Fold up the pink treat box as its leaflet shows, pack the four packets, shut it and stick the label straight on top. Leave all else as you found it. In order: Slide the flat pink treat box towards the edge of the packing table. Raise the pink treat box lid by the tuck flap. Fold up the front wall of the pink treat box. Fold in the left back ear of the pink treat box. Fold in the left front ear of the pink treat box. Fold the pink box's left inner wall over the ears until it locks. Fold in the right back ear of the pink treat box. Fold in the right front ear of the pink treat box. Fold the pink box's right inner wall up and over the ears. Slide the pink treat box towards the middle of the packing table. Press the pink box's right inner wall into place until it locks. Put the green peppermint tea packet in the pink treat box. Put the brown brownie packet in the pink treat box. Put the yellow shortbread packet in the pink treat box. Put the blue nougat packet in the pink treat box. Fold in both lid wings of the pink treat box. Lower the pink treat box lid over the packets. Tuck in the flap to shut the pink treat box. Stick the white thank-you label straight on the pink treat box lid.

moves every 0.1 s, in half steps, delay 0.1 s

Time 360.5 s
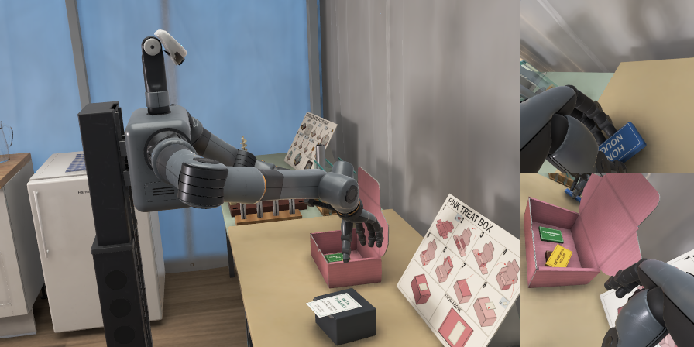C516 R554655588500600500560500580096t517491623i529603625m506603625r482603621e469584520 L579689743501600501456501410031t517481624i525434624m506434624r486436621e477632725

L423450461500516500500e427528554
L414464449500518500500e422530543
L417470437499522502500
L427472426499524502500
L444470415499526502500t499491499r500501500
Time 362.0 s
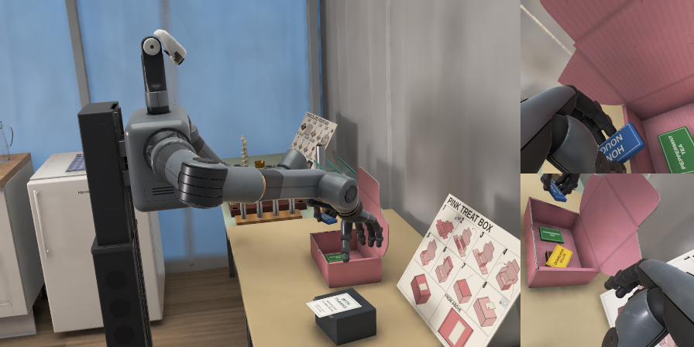C516 R554655588500600500560500580096t517491623i529603625m506603625r482603621e469584520 L545665676502600501409502459031t516481624i525434624m506434624r486435621e460643728

L512500393499524502500e543494448
L526504397498522499500e544488444
L535512402498520499500
L536528415500518500500
L532546433500514500500
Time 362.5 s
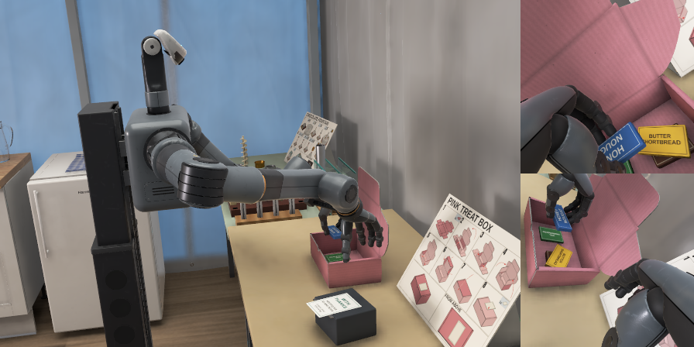C516 R554655588500600500560500580096t517491623i529603625m506603625r482603621e469584520 L550666648502600501402502480031t516481624i525434624m506434624r486435621e472641713

L518566462498508499500
L507580488
L499572502
L499552504
L499528502e498502506
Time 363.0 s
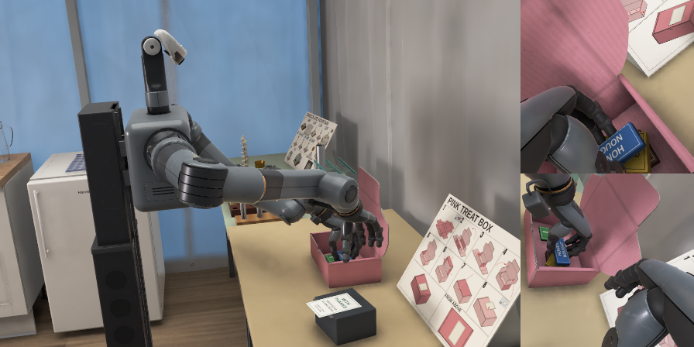C516 R554655588500600500560500580096t517491623i529603625m506603625r482603621e469584520 L555683638501600501401501487031t516481624i525434624m506434624r486435621e473642706

hold
Lt501490499i500504500m500502500r500503499
hold
Rt500507501i500498500m500498500r500498500 Lt501493499i500503500m500502500r500502499
Rt500512501i499492500m500492500r501492500 Lt500498499i500501499m500501499r500501500
